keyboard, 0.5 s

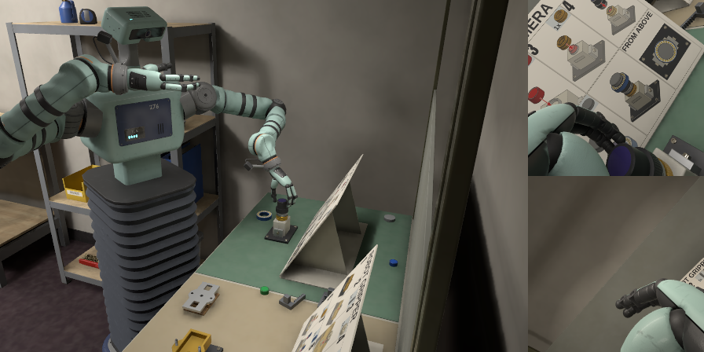R -182 143 942, 69 -5 72, 71 22 -67, 81, tips 13 -10 103, 18 89 104, 3 90 105. L 63 616 1272, -2 100 0, -81 -1 58, 44, tips 13 -11 105, 20 -68 106, 5 -67 105. Base. Camera 1589, 0 38 92, 100 0 0

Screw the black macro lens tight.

R> s1 L> r1 s1 q32 l1 x17 thumb 0 -9 0 index 0 8 0 middle 0 8 0
